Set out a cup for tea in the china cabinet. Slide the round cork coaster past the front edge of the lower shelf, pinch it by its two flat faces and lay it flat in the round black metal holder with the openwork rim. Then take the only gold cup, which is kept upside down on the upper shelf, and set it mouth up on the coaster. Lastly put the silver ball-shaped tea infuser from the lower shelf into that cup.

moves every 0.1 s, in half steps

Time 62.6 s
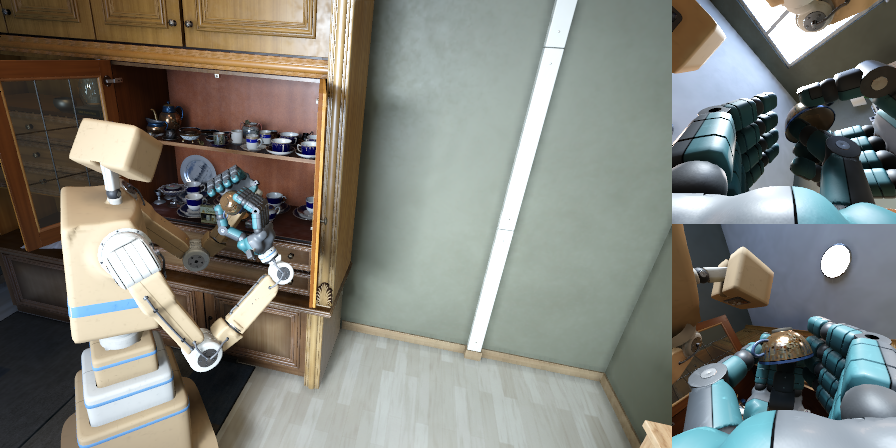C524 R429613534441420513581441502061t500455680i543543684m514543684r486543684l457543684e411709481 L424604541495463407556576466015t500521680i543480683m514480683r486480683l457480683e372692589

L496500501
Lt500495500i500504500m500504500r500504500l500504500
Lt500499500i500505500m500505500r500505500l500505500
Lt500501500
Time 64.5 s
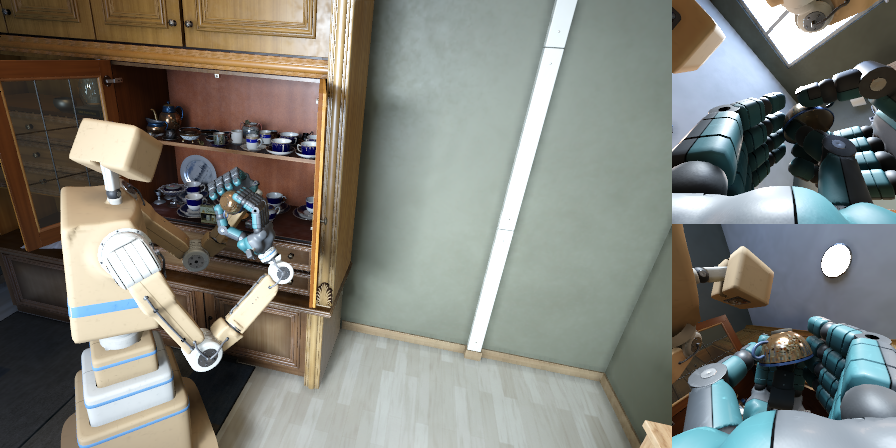C524 R429613534441420513581441502062t500455680i543543684m514543684r486543684l457543684e411709481 L424604540495463407555576466000t500515679i543492682m514492682r486492682l457492682e372692589

Rt500498500i500502500m500502500r500502500l500502500
Rt500497500i500503500m500503500r500503500l500503500
Rt500494500i500505500m500505500r500505500l500505500
Rt500492500i500506500m500507500r500509500l500506500
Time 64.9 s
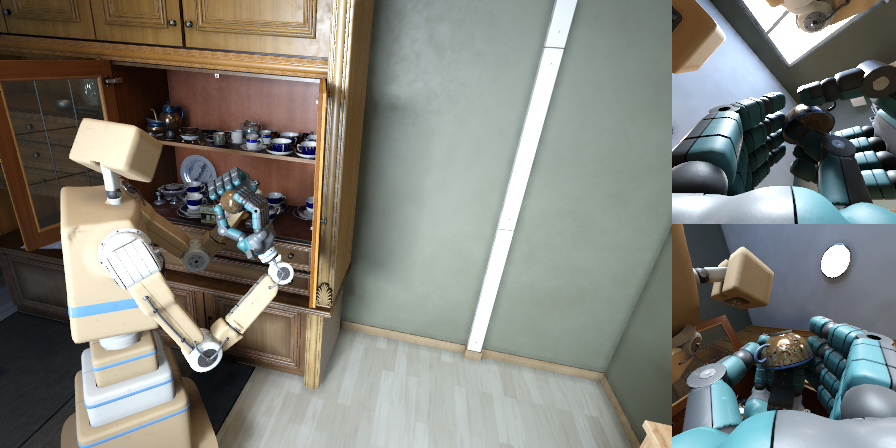C524 R429613534441420513581441502068t500453680i543546684m514546684r486546684l457546684e411709481 L424604540495463407555576466000t500514679i543492682m514492682r486492682l457492682e372692589

Ri500505500m500505500r500508500l500505500
Lr500502499
Rr500502500
Rr500501500
Rr500500499
Rr500500499
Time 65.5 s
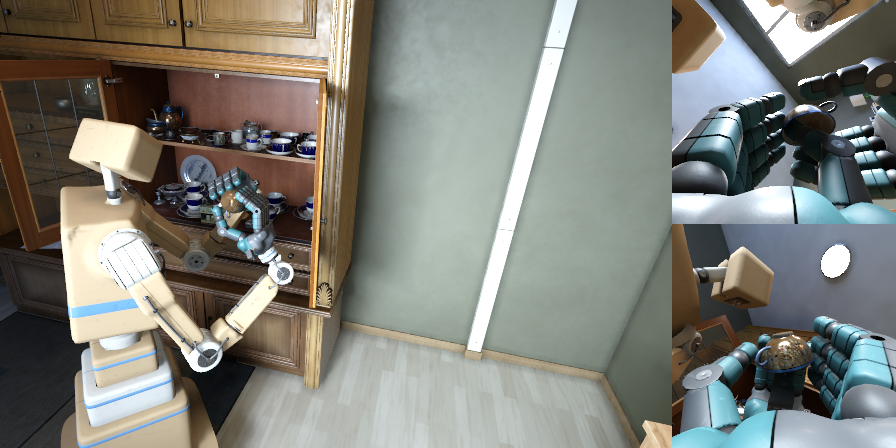C524 R429613534441420513581441502079t500446680i543551684m514551684r486551683l457551684e411709481 L424604540495463407556576466000t500514679i543491682m514491682r486491682l457491682e372692589

Rr500500499
Rr500501500
R495502503r500501500
R504514501499500498500r500501500 L498500501499500498500
R515528498499500496500r500500499 L498500501499500496500
R522538495r500500499 L498502501499500496500
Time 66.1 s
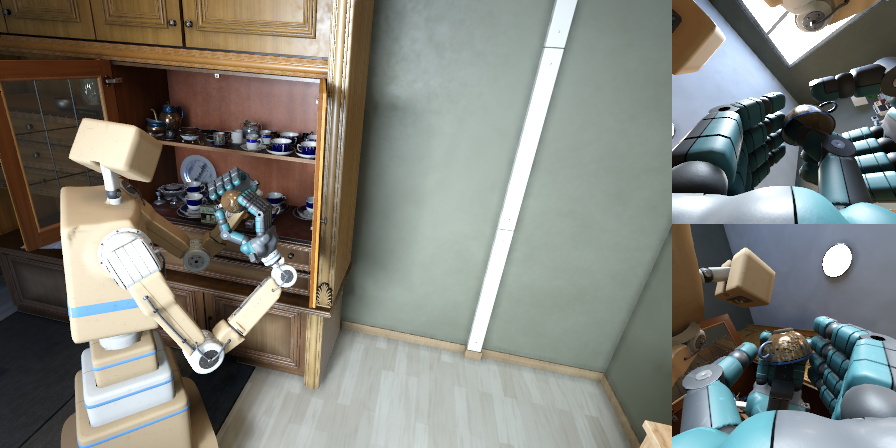C524 R432616534440421513580440502079t500446680i543551684m514551684r486551684l457551684e413708479 L424604540494463407557575466000t500514679i543491682m514491682r486491682l457491682e372692589

R524540494r500500499
R523542489499500504500r500501500 L505506512505492497500
R524542486499500510500r500501500 L515516522514484493500
R523536483501500513500r500501500 L523532533524480494500
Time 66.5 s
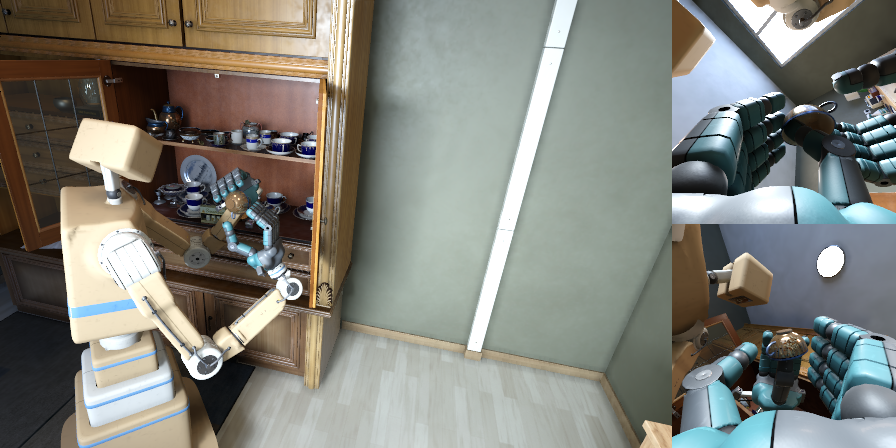C524 R438625531444418514583444501079t500446680i543551684m514551684r486551684l457551684e413709474 L427607543500469405561575476000t500514679i543491682m514491682r486491682l457491682e371691593

R520528485500500515500r500501500 L525548539530480497500
R514518485501498513500r500499500 L526558546531480500500
R507512487501498511500r500499500 L523566549532480502500
R502506492502498507500r500499500 L521568555532478504500
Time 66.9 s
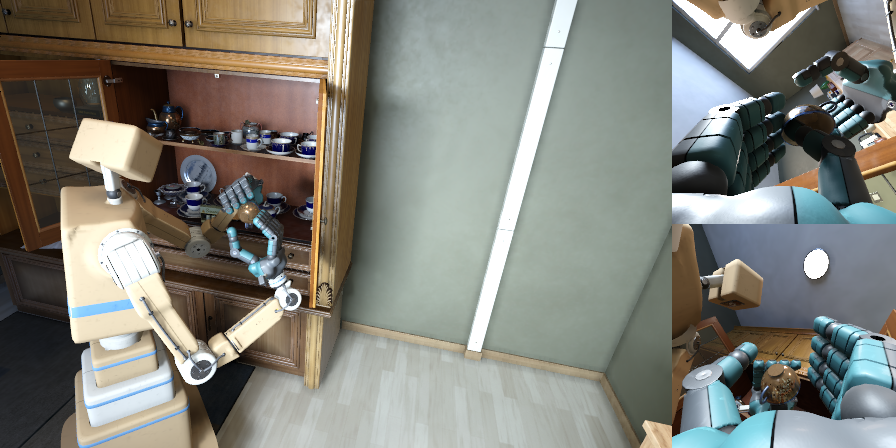C524 R442628527452413513587451501079t500446680i543551684m514551684r486551684l457551684e410711471 L433620552515493401562578503000t500514679i543491682m514491682r486491682l457491682e367687607

R500506492r500500499 L520570559532478504500
R498506491501498502500r500500499 L519570563532478506500
R499506489r500500499 L520568567533478506500
R499506489500496500500r500501500 L517566572533476508500
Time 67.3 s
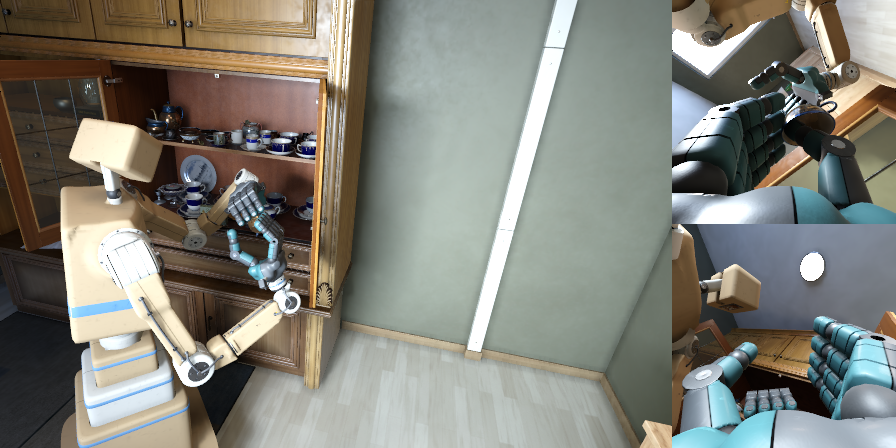C524 R443629525453413512588453502079t500446680i543551683m514551683r486551683l457551683e409711469 L439635566530517406556577532000t500514679i543491682m514491682r486491682l457491682e359685618

R499506489r500501500 L513564578531476508500
R497508487r500501500 L508562582531476508500
R497510487500498498500r500501500 L505560586531476508500
R500512485r500500499 L502558591531478508500
